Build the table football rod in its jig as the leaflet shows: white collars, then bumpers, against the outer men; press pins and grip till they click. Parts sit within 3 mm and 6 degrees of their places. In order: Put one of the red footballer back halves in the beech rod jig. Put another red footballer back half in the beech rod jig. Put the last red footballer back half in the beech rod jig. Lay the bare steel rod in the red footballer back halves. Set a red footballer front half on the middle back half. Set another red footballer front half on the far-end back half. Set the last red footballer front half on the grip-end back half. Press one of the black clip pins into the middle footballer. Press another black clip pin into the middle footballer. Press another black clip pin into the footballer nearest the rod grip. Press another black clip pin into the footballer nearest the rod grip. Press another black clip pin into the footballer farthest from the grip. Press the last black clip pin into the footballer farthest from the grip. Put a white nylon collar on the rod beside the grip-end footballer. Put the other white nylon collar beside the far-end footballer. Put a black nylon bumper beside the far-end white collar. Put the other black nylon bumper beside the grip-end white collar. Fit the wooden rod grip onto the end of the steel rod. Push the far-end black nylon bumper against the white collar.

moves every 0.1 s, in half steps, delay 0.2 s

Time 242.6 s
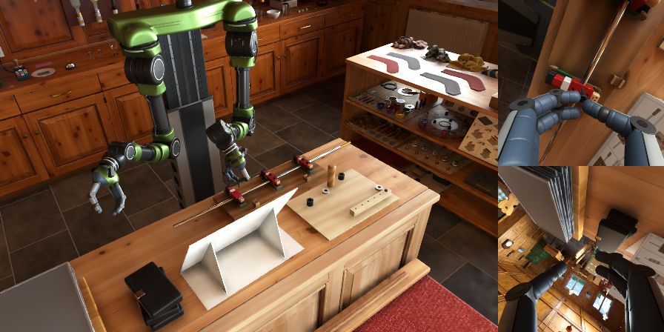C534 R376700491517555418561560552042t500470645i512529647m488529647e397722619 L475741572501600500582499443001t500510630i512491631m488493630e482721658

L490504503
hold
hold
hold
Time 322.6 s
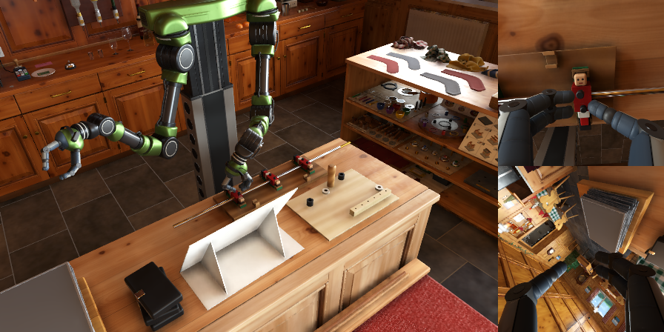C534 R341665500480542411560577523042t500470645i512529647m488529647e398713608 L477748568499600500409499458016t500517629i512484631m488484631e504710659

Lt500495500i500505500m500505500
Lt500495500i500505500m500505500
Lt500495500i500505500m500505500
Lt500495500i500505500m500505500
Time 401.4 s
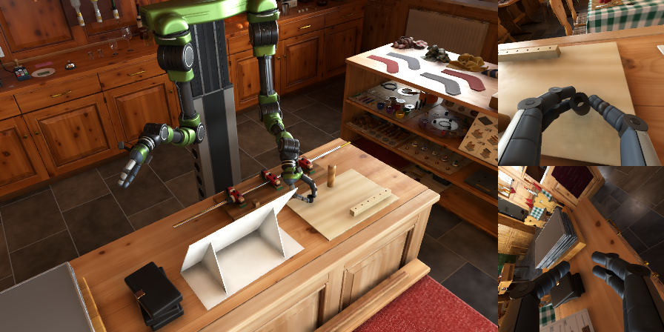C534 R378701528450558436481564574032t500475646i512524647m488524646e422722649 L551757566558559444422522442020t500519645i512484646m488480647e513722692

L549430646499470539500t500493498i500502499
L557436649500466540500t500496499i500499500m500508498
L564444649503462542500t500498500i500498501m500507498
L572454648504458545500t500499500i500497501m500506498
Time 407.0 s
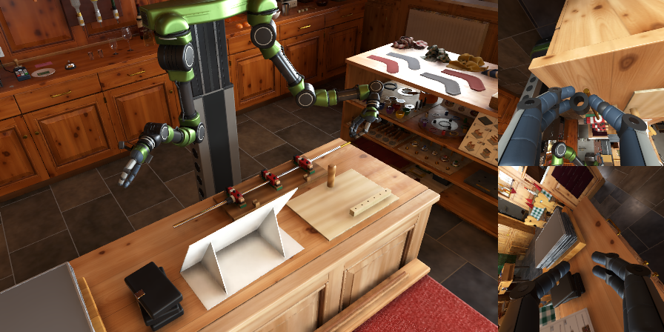C534 R378700528450558436481564574032t500475646i512524647m488524646e422722649 L620750671444580479527494404021t500519646i512483646m488480647e560709703

L498536493m500503499
L495528494500494500500
L489518492500496500500
L486510492
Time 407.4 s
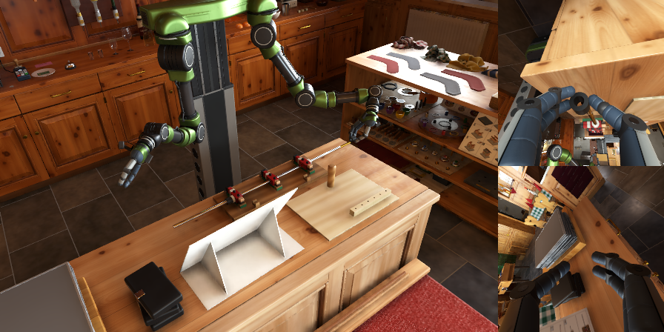C534 R378700528450558436481564574032t500475646i512524647m488524646e422722649 L620756670445580476531493405021t500519646i512483646m488480646e559709704

L484504491t500498499
L487500490
L488498493
L489498494t500497499i500501500m500504499
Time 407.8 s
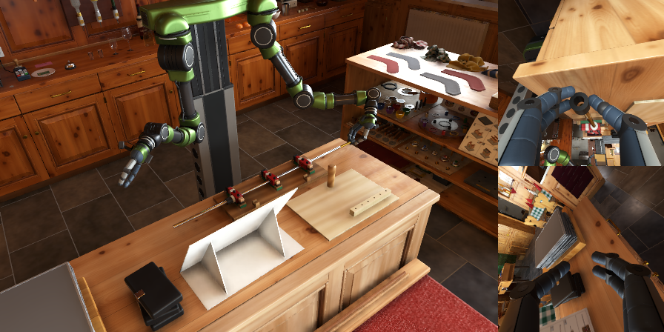C534 R378700528450558436481564574032t500475646i512524647m488524646e422722649 L618758669445580476532494406020t500519646i512483646m488480646e557710703

L491498496t500495499i500503500m500505499
L492498497t500495498i500503499m500506498
L494498498
Lt500497499m500505499
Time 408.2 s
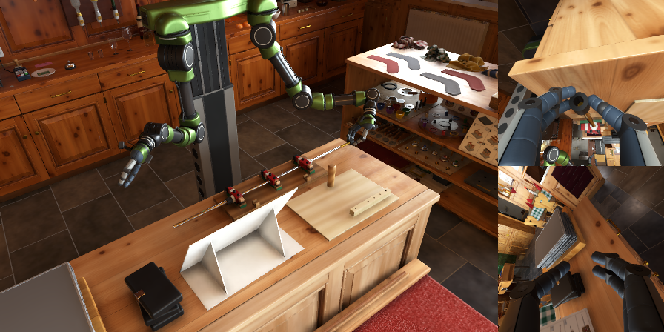C534 R378700528450558436481564574032t500475646i512524647m488524646e422722649 L617758668445580476532494406019t500518645i512484646m488480647e556711703

Lt500499500i500499500m500504499
hold
Lt500498500m500505499
L497498500
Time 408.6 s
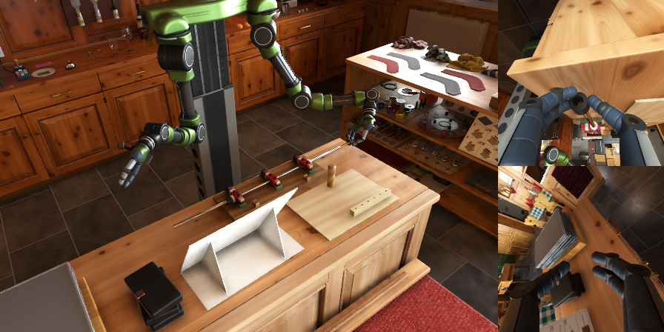C534 R378700528450558436481564574032t500475646i512524647m488524646e422722649 L616758668445580476532494406018t500518645i512486645m488480647e555711703

L488498493
L476498485t500498499m500504499
L461498476t500499499i500499500m500503499
L451498469t500499500i500498501
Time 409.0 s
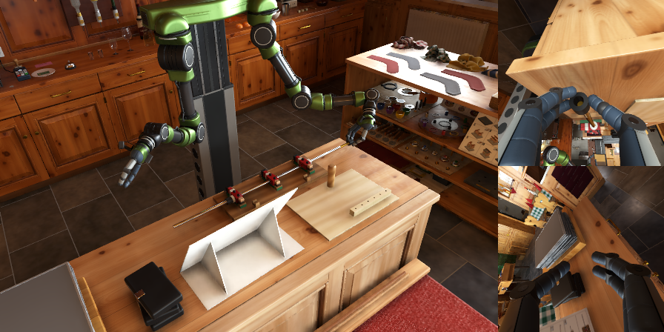C534 R378700528450558436481564574032t500475646i512524647m488524646e422722649 L616758667445580476532494406019t500518646i512485645m488480647e555711703

L448498466
L451498469t500497499i500501500m500505499
L461498476i500501500m500504499
L469498482m500503499
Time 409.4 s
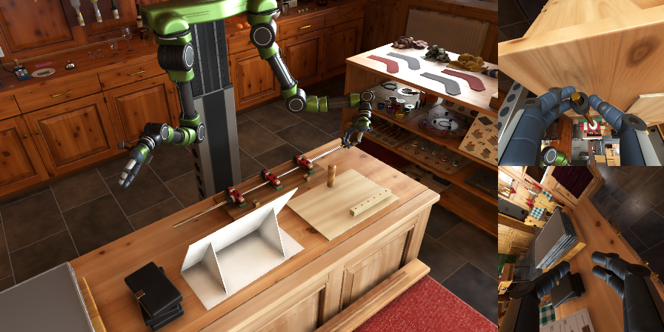C534 R378700528450558436481564574032t500475646i512524647m488524646e422722649 L609758662445580476532494406020t500519646i512483646m488480647e549714702

L477498488t500499500
L483498490i500499500
L483498490
L478500486
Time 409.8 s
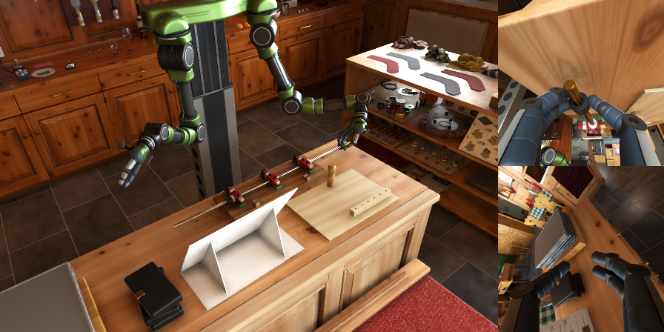C534 R378700528450558436481564574032t500475646i512524647m488524646e422722649 L604758659445580476532494406019t500518645i512484646m488480647e544716701

L464500478
L446498465
L419498448m500502500
L397498431
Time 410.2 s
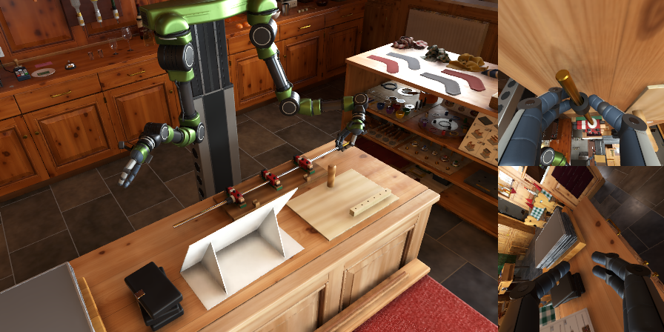C534 R378700528450558436481564574032t500475646i512524647m488524646e422722649 L600758656445580476532494406020t500519646i512483646m488480647e541718701

L379498421
L376498418
L389498428
L410498441
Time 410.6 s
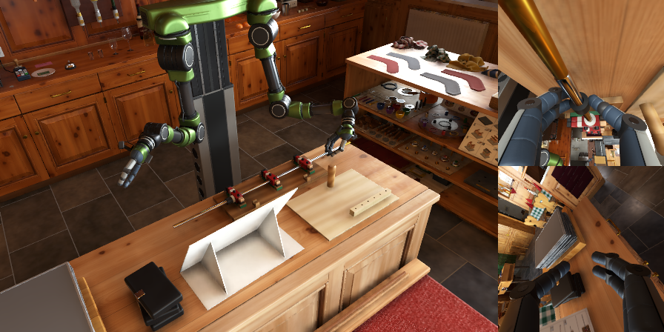C534 R378700528450558436481564574032t500475646i512524647m488524646e422722649 L584758645445580476532494406020t500519646i512483646m488480647e529721700

L434498458
L453498470i500499500
L470498483
L481500489
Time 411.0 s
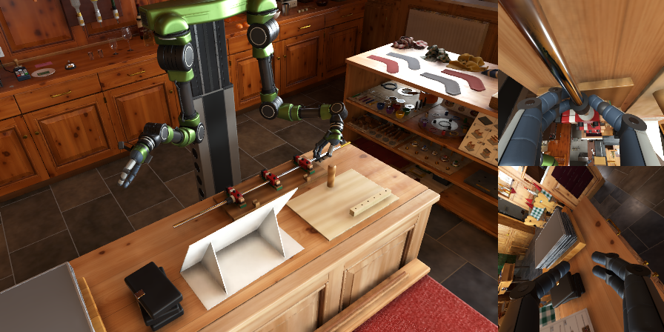C534 R378701528450558436481564574032t500475646i512524647m488524646e422722649 L570758635445580476532494406020t500519646i512483646m488480647e518722702

hold
hold
hold
L499498502
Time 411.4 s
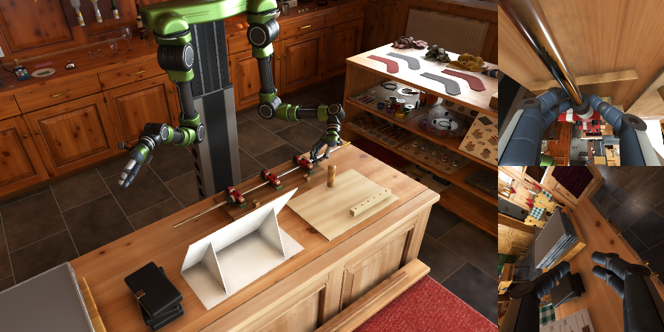C534 R378700528450558436481564574032t500475646i512524647m488524646e422722649 L567758633445580476532494406021t500519646i512483646m488480647e516722703

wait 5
L500500503
hold
hold
hold
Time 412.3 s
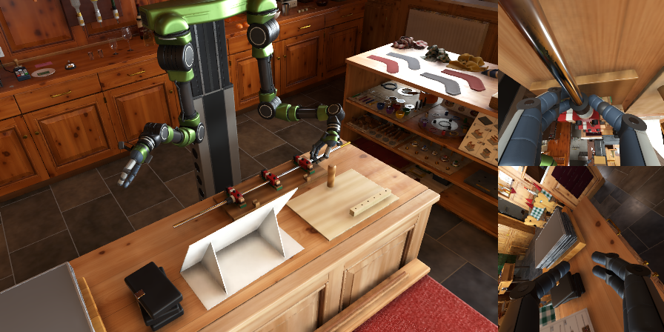C534 R378700528450558436481564574032t500475646i512524647m488524646e422722649 L567758633445580476532494406021t500519646i512483646m488480647e515722703

L492498497
L488498493
L484498488
L484498488
L486498489
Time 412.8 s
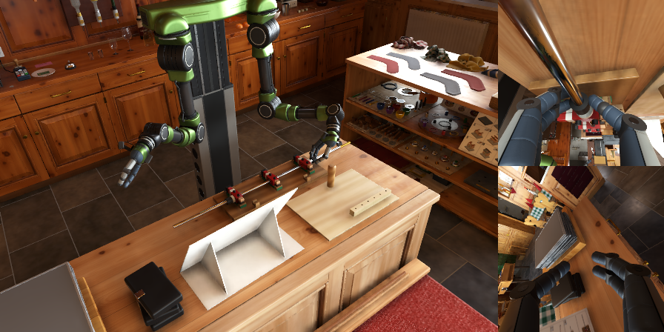C534 R378700528450558436481564574032t500475646i512524647m488524646e422722649 L566758633445580476532494406021t500519646i512483646m488480647e515722703

L489498494
L492500497
Lt500499500m500502499
Lt500499500m500501500
